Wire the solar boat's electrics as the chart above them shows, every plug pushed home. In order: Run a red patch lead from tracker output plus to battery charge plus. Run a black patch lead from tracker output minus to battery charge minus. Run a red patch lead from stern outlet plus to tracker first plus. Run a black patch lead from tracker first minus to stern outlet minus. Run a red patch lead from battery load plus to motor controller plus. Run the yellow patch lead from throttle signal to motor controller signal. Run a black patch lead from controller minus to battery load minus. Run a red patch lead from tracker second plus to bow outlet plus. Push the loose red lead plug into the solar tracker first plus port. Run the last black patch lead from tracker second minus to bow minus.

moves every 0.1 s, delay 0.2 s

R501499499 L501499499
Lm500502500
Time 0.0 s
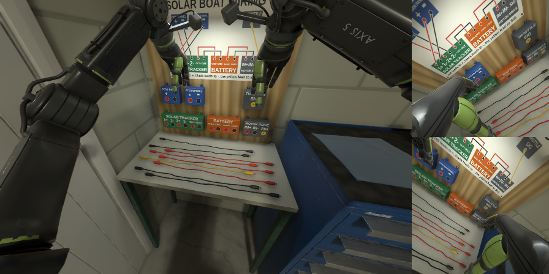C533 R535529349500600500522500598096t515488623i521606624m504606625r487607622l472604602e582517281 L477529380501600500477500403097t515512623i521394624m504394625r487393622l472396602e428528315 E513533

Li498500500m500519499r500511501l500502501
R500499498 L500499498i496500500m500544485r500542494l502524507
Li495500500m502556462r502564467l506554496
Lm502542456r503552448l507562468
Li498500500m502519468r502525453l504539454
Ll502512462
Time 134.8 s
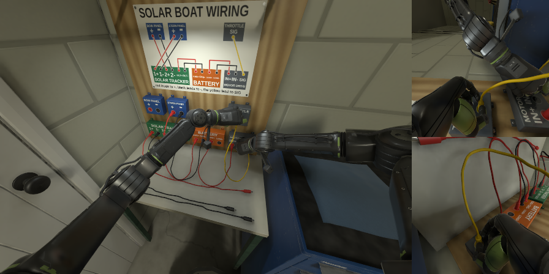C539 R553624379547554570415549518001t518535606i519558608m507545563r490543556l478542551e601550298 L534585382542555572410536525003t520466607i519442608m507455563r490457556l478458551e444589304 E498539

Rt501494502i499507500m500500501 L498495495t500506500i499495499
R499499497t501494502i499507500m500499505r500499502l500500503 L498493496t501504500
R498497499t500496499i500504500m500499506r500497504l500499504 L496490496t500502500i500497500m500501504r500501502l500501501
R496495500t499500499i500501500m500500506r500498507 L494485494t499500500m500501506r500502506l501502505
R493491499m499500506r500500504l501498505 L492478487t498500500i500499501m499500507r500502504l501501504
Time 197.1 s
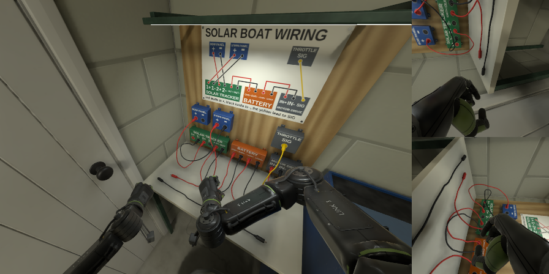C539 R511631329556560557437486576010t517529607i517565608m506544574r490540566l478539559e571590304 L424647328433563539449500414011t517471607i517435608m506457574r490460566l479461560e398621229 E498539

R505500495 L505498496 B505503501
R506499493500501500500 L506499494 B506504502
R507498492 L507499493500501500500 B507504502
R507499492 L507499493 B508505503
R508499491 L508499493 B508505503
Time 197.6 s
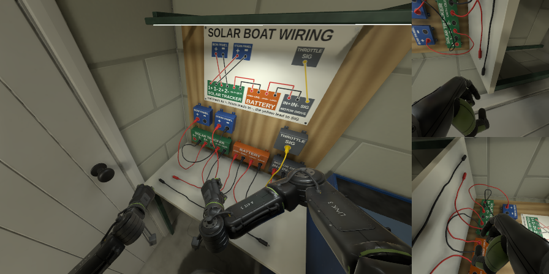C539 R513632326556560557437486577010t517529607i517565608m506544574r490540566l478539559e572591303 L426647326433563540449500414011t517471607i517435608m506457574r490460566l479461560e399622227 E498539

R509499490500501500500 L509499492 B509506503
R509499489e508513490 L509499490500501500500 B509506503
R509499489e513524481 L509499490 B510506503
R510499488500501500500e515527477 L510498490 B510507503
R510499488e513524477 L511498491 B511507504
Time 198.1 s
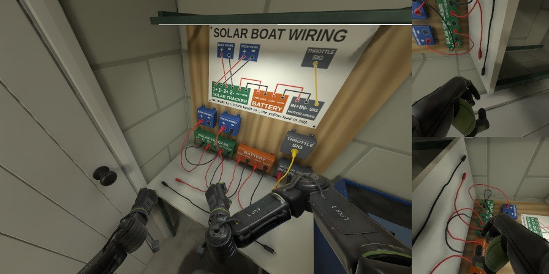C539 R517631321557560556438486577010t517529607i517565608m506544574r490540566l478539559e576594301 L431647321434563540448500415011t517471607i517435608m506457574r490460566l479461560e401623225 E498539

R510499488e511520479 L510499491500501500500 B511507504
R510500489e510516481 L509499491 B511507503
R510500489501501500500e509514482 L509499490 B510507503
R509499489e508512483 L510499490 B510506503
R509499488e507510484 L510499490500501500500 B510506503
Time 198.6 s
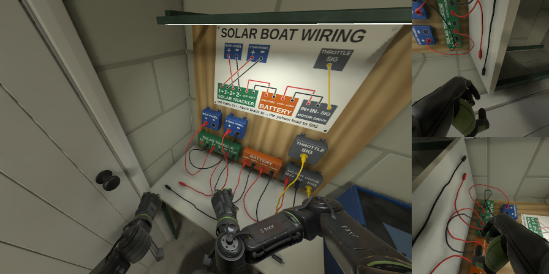C539 R523631315557560555439486578010t517529607i517565608m506544574r490540566l478539559e583606289 L436646317434563541447500415011t517471607i517435608m506457574r490460566l479461560e404624222 E498539

R509499489500501499500e507509486 L509499491 B510506503
R508499490e506508487 L508499492 B509506503
R507500491e507506488 L507500493 B509506503
R507500491e507505489 L507499493500501500500 B508505503
R506499492e505504491 L506499494 B507504502
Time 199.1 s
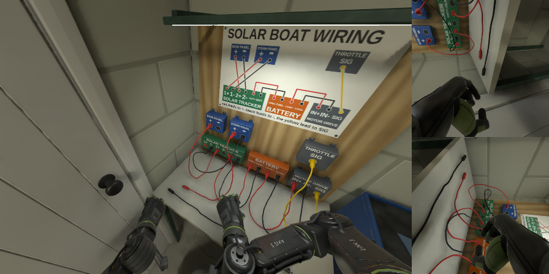C539 R527631309559560555440486579010t517529607i517565608m506544574r490540566l478539559e587611281 L441646312435563542446500416011t517471607i517435608m506457574r490460566l479461560e406625219 E498539

R506499493500501500500e504503492 L506499494 B506504502
R505499495e503502494 L505499495 B505503502
R503499496e503502495 L503499496 B504502501
R502499496 L503499497 B503502501
R502499497 L502499498
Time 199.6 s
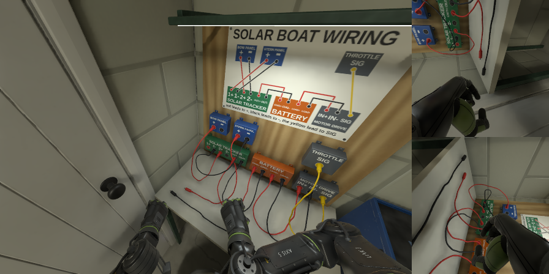C539 R530632306559560554441486579010t517529607i517565608m506544574r490540566l478539559e590613276 L443647309435563542446500416011t517471607i517435608m506457574r490460566l479461560e408625217 E498539

hold
hold
L501499499
hold
hold
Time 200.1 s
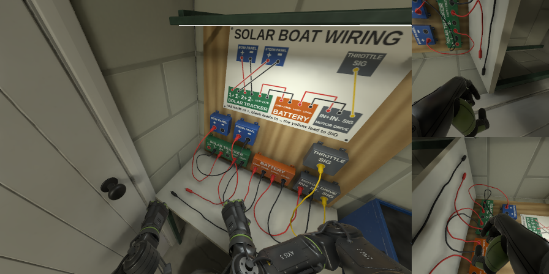C539 R531631305559560554441486579010t517529607i517565608m506544574r490540566l478539559e590614276 L444647309435563542446500416011t517471607i517435608m506457574r490460566l479461560e408626217 E498539

hold
R494501501500496500500t500497500i500502500e502502496
R488502503499491499500e504503492
R484503504498486498500i500502500e505502491
R481504505498483498500e507500494
R479504506499483498500
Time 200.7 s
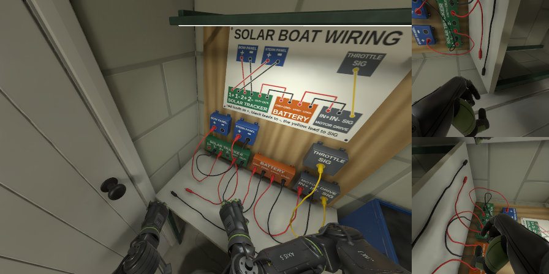C539 R528632306556560558436487576012t517527607i517566608m506544574r490540566l478539559e591615274 L444647309435563542446500416011t517471607i517435608m506457574r490460566l479461560e408626217 E498539

R479504507499483499500
R479504507498482499500
R479504507498482499500
R479504506498482498500
R479504506498482498500
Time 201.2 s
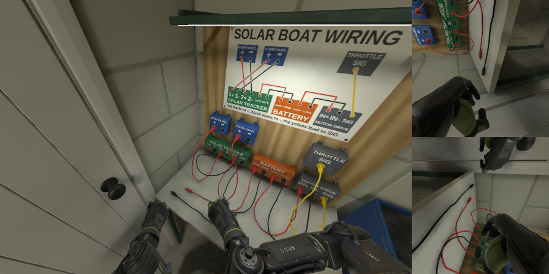C539 R516634310537560571415492551014t517527607i517567608m506544574r490540566l478539559e593612275 L444646309435563542446500416011t517471607i517435608m506457574r490460566l479461560e408626217 E498539

R479504507498482499500
R479504507498482499500e503483515
R479504507498482499500e501482517
R480504509498482498500
R481505511498482499500
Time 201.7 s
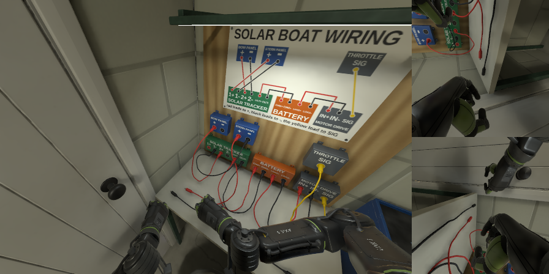C539 R503637314514561578402497520014t517527607i517567608m506544574r490540566l478539559e595605282 L444646309435563542446500416011t517471607i517435608m506457574r490460566l479461560e408626217 E498539

R481504513499482500500
R483505517499483500500
R485506520499483500500
R486507522500482500500
R486507522500482500500
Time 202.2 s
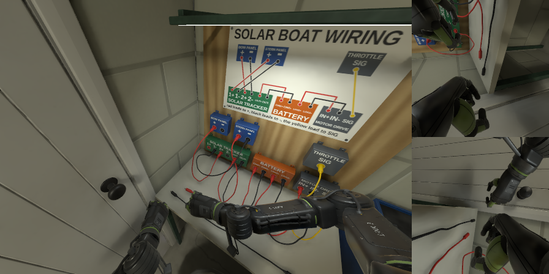C539 R491640321490563577401500487014t517527607i517567608m506544574r490540566l478539559e594595291 L444646309435563542446500416011t517471607i517435608m506457574r490460566l479461560e408626217 E498539

R485506522500482501500
R485506522499482501500
R485506523499482501500
R486505522500483500500
R489504517500487500500
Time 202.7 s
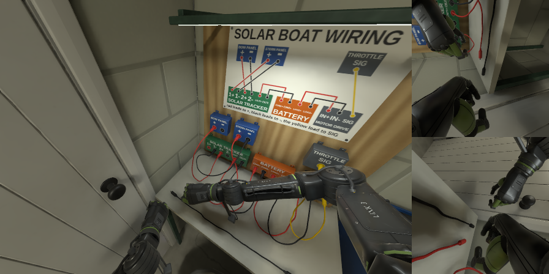C539 R482645333465563569411500454014t517526607i517567608m506544574r490540566l478539559e588582302 L444646309435563542446500416011t517471607i517435608m506457574r490460566l479461560e408626217 E498539

R493502511500491500500
R497501504500495500500
hold
R500499499
hold
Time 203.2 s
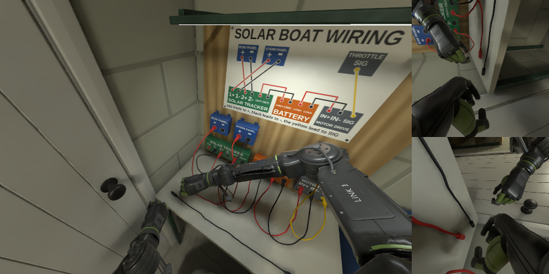C539 R476647341450563560423500436014t517526607i517567608m506544574r490540566l478539559e576572309 L444647309435563542446500416011t517471607i517435608m506457574r490460566l479461560e408626216 E498539

R500500499
R501507499500497500500
R502514500500495500500
R502519501500494500500
R502521500500493500500e492515498
